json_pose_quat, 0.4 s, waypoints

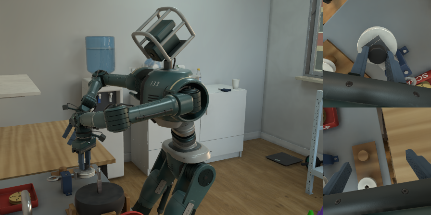R 449 -240 161, 54 1 -84, 2 -100 0, 104. L 417 -26 102, 1 0 -100, 76 65 1, 32. Base. Camera 707 1333 679, -43 -88 -23, -90 44 1
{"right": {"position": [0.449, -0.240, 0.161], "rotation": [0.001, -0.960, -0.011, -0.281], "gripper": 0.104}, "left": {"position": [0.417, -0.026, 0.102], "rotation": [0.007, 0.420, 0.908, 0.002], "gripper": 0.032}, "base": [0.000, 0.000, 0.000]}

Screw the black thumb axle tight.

{"right": {"position": [0.448, -0.240, 0.162]}, "left": {"position": [0.415, -0.025, 0.102], "rotation": [0.004, 0.234, 0.972, 0.007], "gripper": 0.047}, "base": [0.001, 0.000, -0.001]}
